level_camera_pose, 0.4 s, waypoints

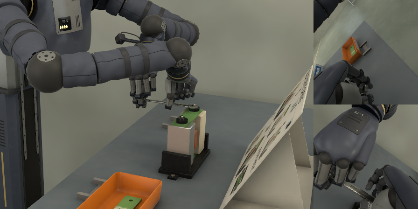R 55 448 1329, -9 99 12, 29 -9 95, 10, tips 18 29 106, 18 64 108, 7 44 74, -10 40 66, -21 39 59. L -27 448 1359, 13 99 -5, 35 0 94, 7, tips 15 -36 124, 24 -58 126, 6 -58 125, -10 -40 66, -22 -39 60. Base. Camera 585, 1 32 95, 100 -3 0
R514612582491599512529491595010t500500500i500500500m500500500r500500500l500500500 L493612590513599495535500594007t500500500i500500500m500500500r500500500l500500500 B500500500

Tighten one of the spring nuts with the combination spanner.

R516612586494599514552491585010 L498612599511599491559500581006i500502499
